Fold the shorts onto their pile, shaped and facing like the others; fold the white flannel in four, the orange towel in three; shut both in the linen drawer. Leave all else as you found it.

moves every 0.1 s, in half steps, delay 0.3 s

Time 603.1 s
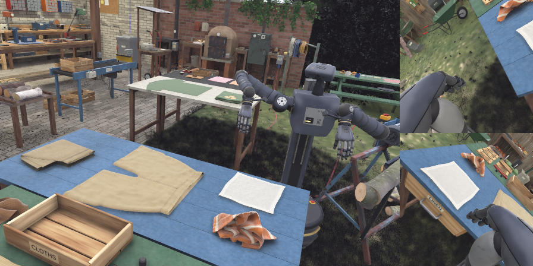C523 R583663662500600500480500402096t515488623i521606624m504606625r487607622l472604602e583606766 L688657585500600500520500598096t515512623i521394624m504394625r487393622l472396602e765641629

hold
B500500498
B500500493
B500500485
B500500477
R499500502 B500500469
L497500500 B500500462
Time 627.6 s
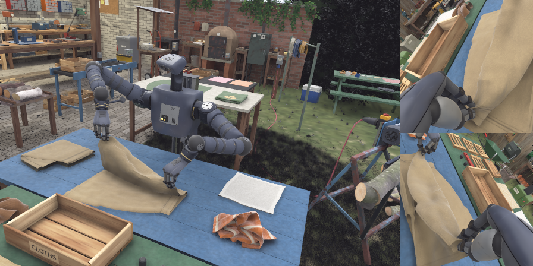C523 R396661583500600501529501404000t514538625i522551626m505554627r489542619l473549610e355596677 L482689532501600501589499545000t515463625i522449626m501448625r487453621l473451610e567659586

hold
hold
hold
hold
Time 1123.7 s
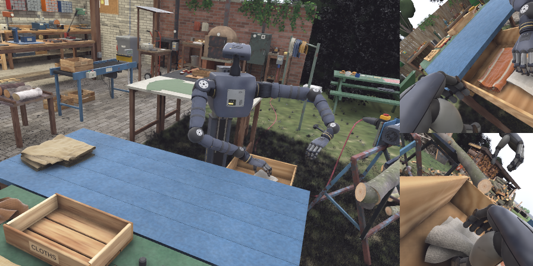C523 R622740660541591490588457479056t515511625i521582626m504583625r488583622l473585609e508677652 L682693642479597485578526557053t515487624i521420625m504419625r488419622l472417609e703620731

R494500501
R488500504500500503500
R483500507501500506500
R480498508501500506500e496482485
R474496509501500506500
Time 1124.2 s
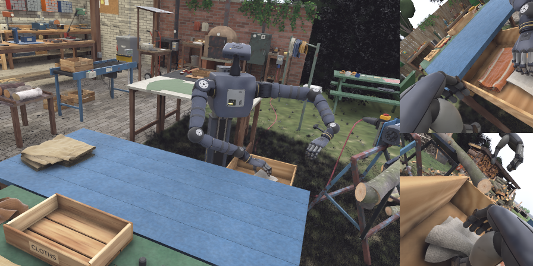C523 R622740660541591490588458479056t515511625i521582626m504583625r488583622l473585609e508677652 L682693642479597485578526557053t515487624i521420625m504419625r488419622l472417609e703620731

R473492508503500507500
R475490507503500507500
R481486506501500506500
R485480504502502504500
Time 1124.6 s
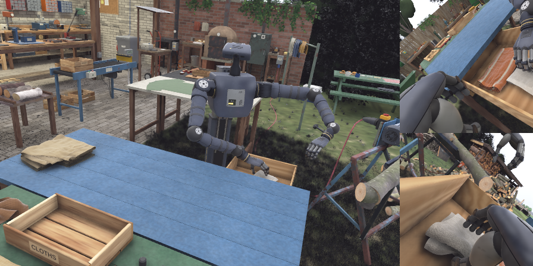C523 R618739661538592491589461479056t515511625i521582626m504583625r488583622l473585609e506674650 L682693642479597485578526557053t515487624i521420625m504419625r488419622l472417609e703620731

R489472502500502503500
R492468501500502503500
R493468500501502506500
R493470500
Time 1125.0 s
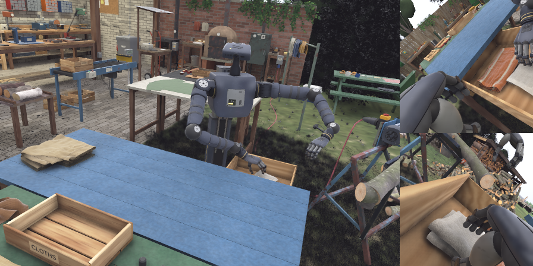C523 R613736663534594492591465477056t515511625i521582626m504583625r488583622l473585609e503670647 L682693642479597485578526557053t515487624i521420625m504419625r488419622l472417609e703620731

R493470500500502503500
R493470500500502503500e500472483
R493470500500502503500
R493470500500502503500
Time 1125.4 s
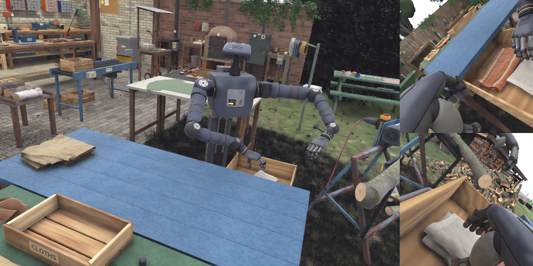C523 R611730663531595492592468476056t515511625i521582626m504583625r488583622l473585609e503665644 L682693642479597485578526557053t515487624i521420625m504419625r488419622l472417609e703620731

R493472500502502504500
R493470500
R494470498500502503500
R496470499500502503500
